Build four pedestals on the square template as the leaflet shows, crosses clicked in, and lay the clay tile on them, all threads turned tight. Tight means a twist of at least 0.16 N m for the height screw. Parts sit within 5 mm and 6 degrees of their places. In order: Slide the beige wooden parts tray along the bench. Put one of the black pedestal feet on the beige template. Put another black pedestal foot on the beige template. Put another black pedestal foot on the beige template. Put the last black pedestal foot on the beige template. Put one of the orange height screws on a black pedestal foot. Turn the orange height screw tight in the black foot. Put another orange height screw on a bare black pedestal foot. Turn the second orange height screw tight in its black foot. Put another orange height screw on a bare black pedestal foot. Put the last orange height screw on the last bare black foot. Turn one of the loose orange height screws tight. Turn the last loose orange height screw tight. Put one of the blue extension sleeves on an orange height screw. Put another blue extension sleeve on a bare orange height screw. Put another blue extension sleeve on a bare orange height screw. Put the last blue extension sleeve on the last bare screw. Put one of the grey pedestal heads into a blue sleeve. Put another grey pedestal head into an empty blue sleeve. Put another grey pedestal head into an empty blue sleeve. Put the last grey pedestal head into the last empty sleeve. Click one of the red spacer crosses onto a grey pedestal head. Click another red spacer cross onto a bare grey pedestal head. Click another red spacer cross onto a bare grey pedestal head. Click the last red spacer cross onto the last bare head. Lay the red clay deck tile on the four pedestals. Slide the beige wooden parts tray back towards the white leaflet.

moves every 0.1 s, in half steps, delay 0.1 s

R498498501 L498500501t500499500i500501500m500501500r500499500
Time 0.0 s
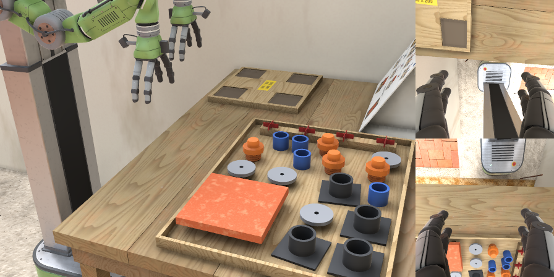C527 R456626575500600500537500593126t518426647i518574647m482574647r482426647e389588602 L475626658500600500464500407126t518574647i518426647m482426647r482574647e415588698

R504500489t500506500i500494500m500494500r500506500 L505500488t500494500i500506500m500506500r500494500
R514502473t500512500i500489500m500489500r500511500 L517504472t500488500i500512500m500512500r500488500
R524502448i500489500m500489500r500511500 L530504447t500488500i500512500m500512500r500488500
R533500426t500509499i500489499m500489499r500511499 L543502423t500491500i500511500m500511500r500489500
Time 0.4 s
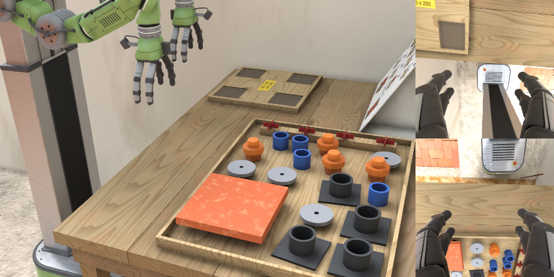C527 R458626572500600500537500593115t518435647i518566647m482566647r482434647e391588601 L478626654500600500464500407115t518565647i518435647m482435647r482565647e417589696

R535500407t500506500i500489500m500489500r500511500 L549500405t500494500i500511500m500511500r500489500
R533500395t500506500i500489500m500489500r500511500 L549498391t500495500i500511500m500511500r500489500
R527498387t500506500i500488500m500488500r500512500 L544498385t500495500i500511500m500511500r500489500e568488425
R521498383t500506500i500489500m500489500r500511500 L538496381t500494500i500511500m500511500r500489500e560476422
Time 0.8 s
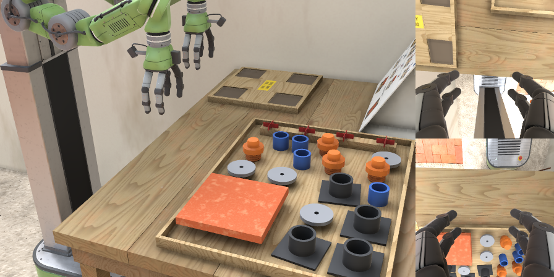C527 R466626552499600501537500593094t518443647i518553647m482553647r482447647e402587592 L488627634499600501464501407093t518557647i518448647m482448647r482552647e431588684

R513496380t500507500i500489500m500489500r500511500 L530496379t500493500i500511500m500511500r500489500
R505496377t500508500i500495500m500495500r500505500 L523496375t500492500i500504500m500504500r500496500
R498496374t500509500i500495500m500495500r500505500 L517498371t500491500i500505500m500505500r500495500
R493498372t500509500i500496500m500496500r500504500 L511498368t500491500i500504500m500504500r500496500
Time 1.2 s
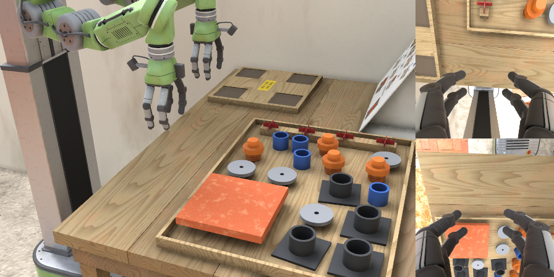C527 R468626526499600501537499593075t518452647i518542647m482542647r482458647e412583578 L494626608499600501463501407074t518548647i518458647m482458647r482542647e444583666

R485498374t500498500i500498500m500498500r500502500 L506498370t500501500i500501500m500501500r500499500
R477498380t500512499i500477496m500477496r500523496 L499498376t500488498i500522496m500522496r500478496
R475496399t500503500i500499500m500499500r500501500 L495498394t500498500i500501500m500501500r500499500
R477496422t500505500 L492496419t500495500i500499500m500499500r500501500
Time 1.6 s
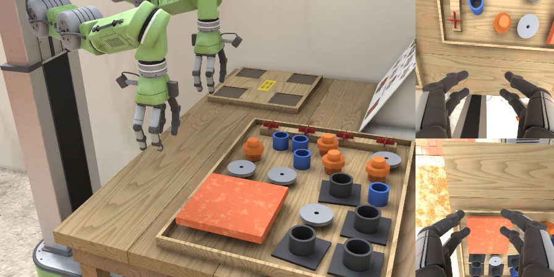C527 R465626500499600501537499593055t518460647i518531646m482531646r482469646e417578561 L495627581499600502463501407055t518540646i518468646m482468646r482532646e452576646

R484496454 L492496453
R492496484
R496496502 L498498501
hold
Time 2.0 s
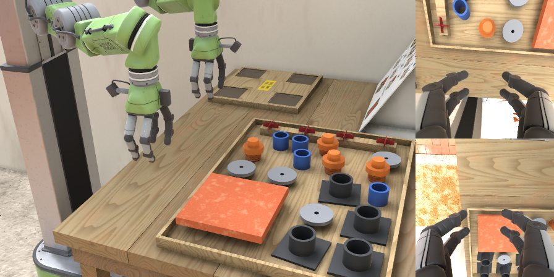C527 R463626491500600501537499593061t518461647i518538647m482538647r482462647e417574553 L494626572500600501464501407060t518538647i518462647m482462647r482538647e453571637

hold
hold
hold
R497498504 L498498505
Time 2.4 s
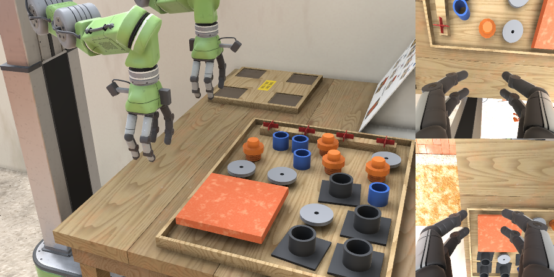C527 R463626491500600500537500593061t518461647i518538647m482538647r482462647e417574553 L494626572500600500464500407060t518538647i518462647m482462647r482538647e453571637

hold
hold
hold
R497496504 L497498504
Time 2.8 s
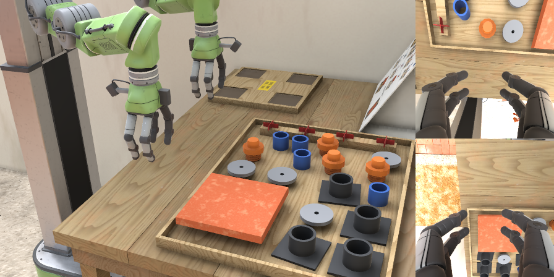C527 R463626492500600500537500593061t518461647i518538647m482538647r482462647e417575554 L494626572500600500464500407060t518538647i518462647m482462647r482538647e453571637

B501500499
B508503496
B520508491
B530512486
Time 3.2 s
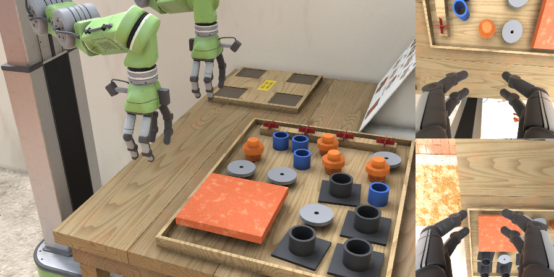C527 R463626491500600500537500593061t518461647i518538647m482538647r482462647e418574553 L495626571500600500463500407060t518538647i518462647m482462647r482538647e454571637

B534512484
B530511486
B519507491
hold
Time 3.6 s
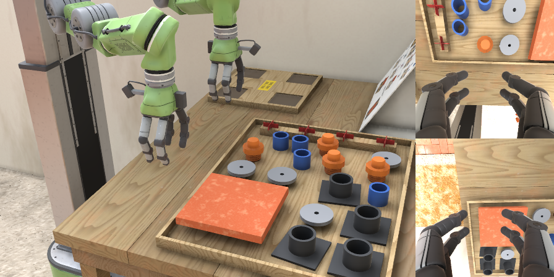C527 R472627487499600500541500591061t518461647i518538647m482538647r482462647e427574551 L508627566499600500459500409060t518538647i518462647m482462647r482538647e467571633

hold
hold
hold
hold
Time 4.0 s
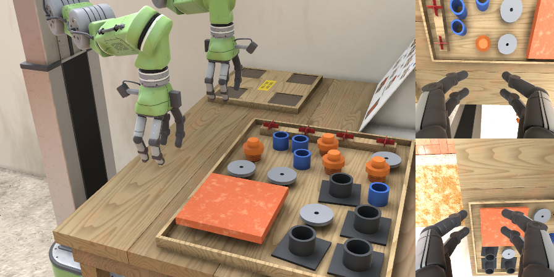C527 R468625487501600500542500591061t518461647i518538647m482538647r482462647e427575551 L504625565501600500459500409060t518538647i518462647m482462647r482538647e467571633

hold
hold
hold
hold
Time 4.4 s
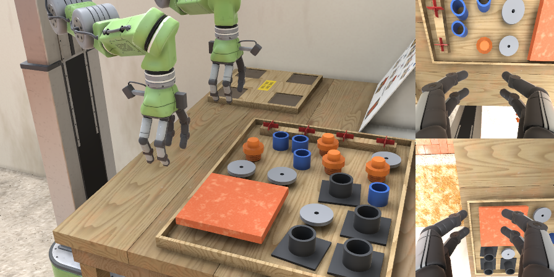C527 R471626487499600500541500591061t518461647i518538647m482538647r482462647e428574551 L507627565499600500459500409060t518538647i518462647m482462647r482538647e468571633

hold
R495496504
R502506504e505506496 L502506504e505504496
R504520503e505518496 L504522505e505518496
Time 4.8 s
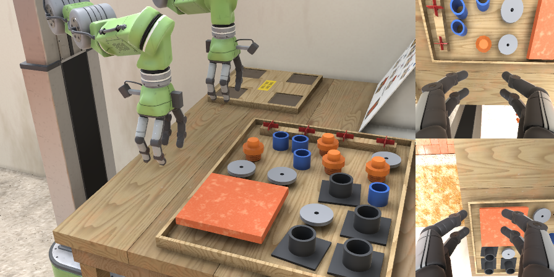C527 R470626487500600500541500591061t518461647i518538647m482538647r482462647e428575551 L505626565500600500459500409060t518538647i518462647m482462647r482538647e468571633

R502536504e503534496 L502538504e503534496
R499546503e501544497 L499546503e501542497
R497552504e501550497 L497552504e501548497
R497550504e501550497 L495552504e501548497
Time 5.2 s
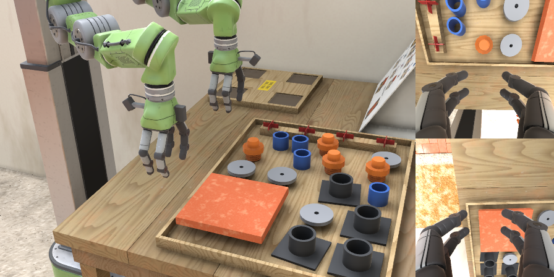C527 R470635487500600500541500591061t518461647i518538647m482538647r482462647e428581551 L506635566500600500459500409060t518538647i518462647m482462647r482538647e468578633

R497546504e503548496 L497546504e501546497
R498542505e503546496 L499542503e503542496
R499540503e503542496 L500540504e503542496
R499542503e503542496 L498542505e501542497
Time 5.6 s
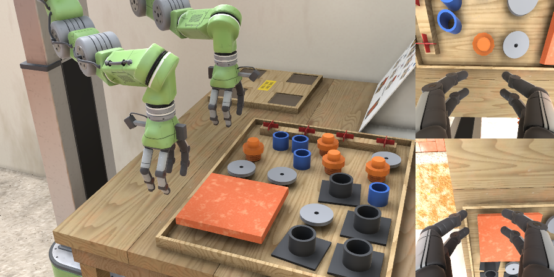C527 R470645487500600500541500591061t518461647i518538647m482538647r482462647e428592551 L506645565500600500459500409060t518538647i518462647m482462647r482538647e468588633

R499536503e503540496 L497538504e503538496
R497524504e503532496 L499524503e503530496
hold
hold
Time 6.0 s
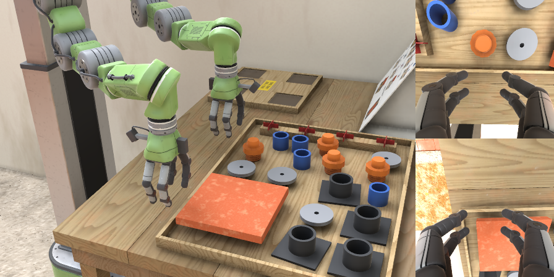C527 R470652487500600500541500591061t518461647i518538647m482538647r482462647e428600551 L506652565500600500459500409060t518538647i518462647m482462647r482538647e468596633

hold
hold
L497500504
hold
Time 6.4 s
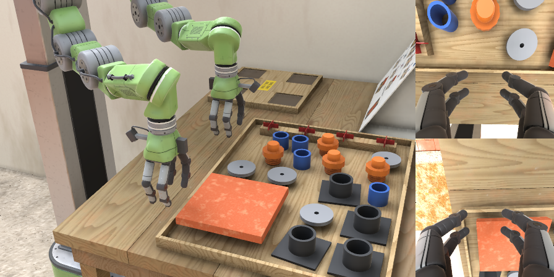C527 R470652487500600500541500591061t518461647i518538647m482538647r482462647e428600551 L506652566500600500459500409060t518538647i518462647m482462647r482538647e468597633

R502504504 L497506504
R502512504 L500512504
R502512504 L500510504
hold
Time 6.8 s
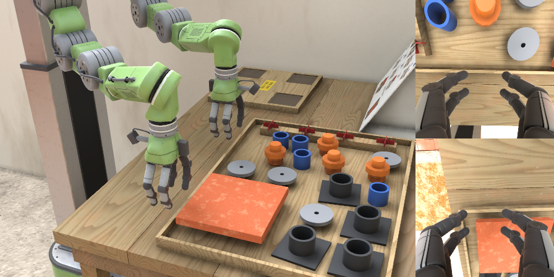C527 R470654487500600500541500591061t518461647i518538647m482538647r482462647e428601551 L506654566500600500459500409060t518538647i518462647m482462647r482538647e468598633

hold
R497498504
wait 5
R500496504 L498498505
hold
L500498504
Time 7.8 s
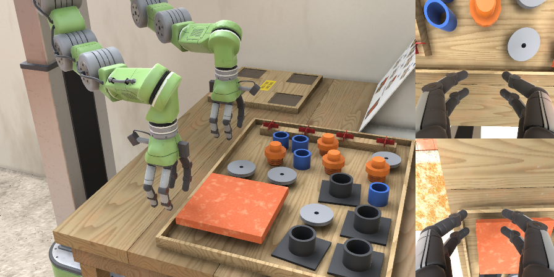C527 R471654487500600500541500591061t518461647i518538647m482538647r482462647e428601551 L506654566500600500459500409060t518538647i518462647m482462647r482538647e468598633

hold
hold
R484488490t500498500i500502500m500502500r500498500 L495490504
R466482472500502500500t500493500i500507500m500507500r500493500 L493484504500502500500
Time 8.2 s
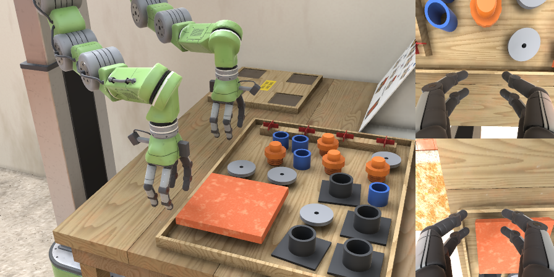C527 R471654487500600500541500591061t518461647i518538647m482538647r482462647e428601551 L506654566500600500459500409060t518538647i518462647m482462647r482538647e468598633

R447484455500506500500t500487500i500513500m500513500r500487500 L489486501500506500500
R432492442500508500500t500484500i500517500m500517500r500483500 L487494500500508500500
R423498438500508500500t500482500i500518500m500518500r500481500 L485498501500508500500
R424496439498508501500i500513500m500513500 L486498503500508500500
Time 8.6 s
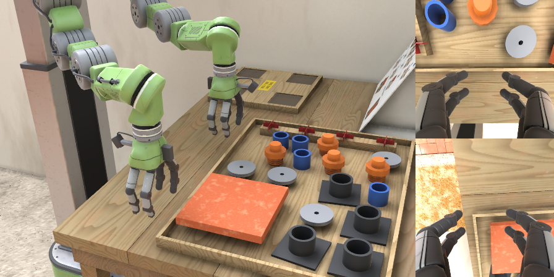C527 R461651478500600501544500590084t518450647i518549647m482549647r482451647e424598546 L505652566500600500456500410060t518538647i518462647m482462647r482538647e467597633

R436498456498506501500 L487498502500508500500
R452496470498506501500
R471498487 L495498504
R489496496
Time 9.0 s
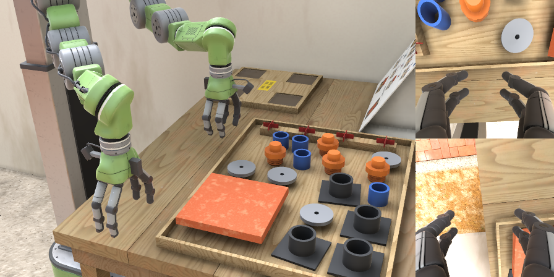C527 R448652468499600501549500587109t518437647i518562647m482562647r482438647e419595539 L502652565500600500451500413060t518538647i518462647m482462647r482538647e466598633

hold
L499498503
B500499501
B500493509
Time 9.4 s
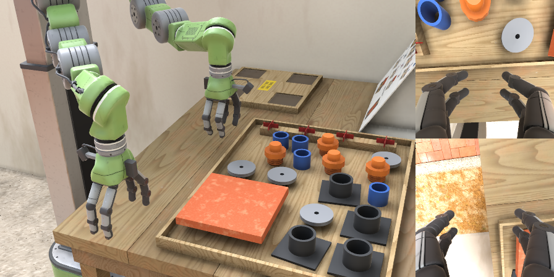C527 R447651467499600500549500587109t518437647i518562647m482562647r482437647e419595539 L502652565500600500452500413060t518538647i518462647m482462647r482538647e466598633

B500482523
B500473533
B500473532
B500483520
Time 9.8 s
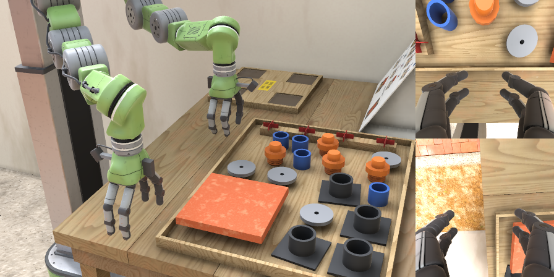C527 R456651464499600500543501590109t518437647i518562647m482562647r482437647e423595534 L505652566500600500458500409060t518538647i518462647m482462647r482538647e465598632

hold
hold
hold
hold
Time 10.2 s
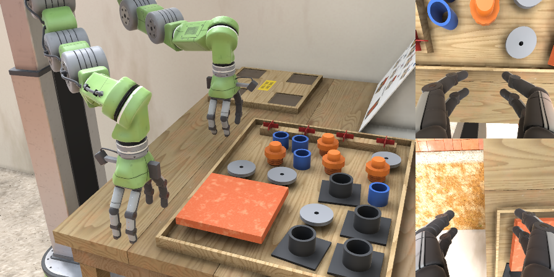C527 R458651463499600500541500591109t518437647i518562647m482562647r482437647e425595532 L505651566500600500459500409060t518538647i518462647m482462647r482538647e464597630

hold
R496502495
hold
hold
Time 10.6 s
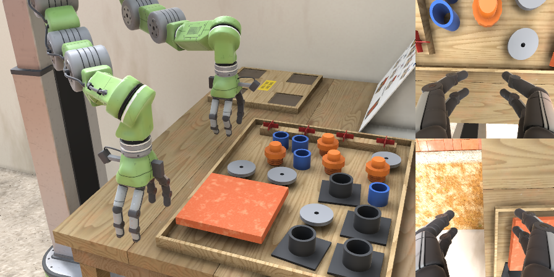C527 R459651463499600500541501591109t518437647i518562647m482562647r482437647e425595532 L506651566500600500460500409060t518538647i518462647m482462647r482538647e464597630

hold
hold
R504510500 L504508498
R506516499 L504514498
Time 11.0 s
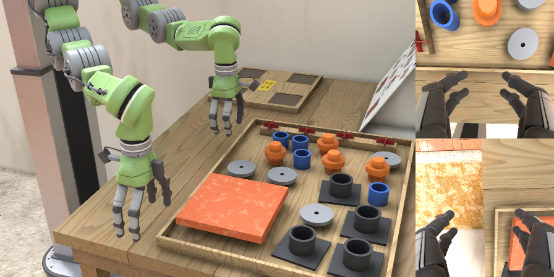C527 R459651463499600500541501591109t518437647i518562647m482562647r482437647e425595532 L506651566500600500460500409060t518538647i518462647m482462647r482538647e464597630

R505514497 L504512498
hold
hold
hold
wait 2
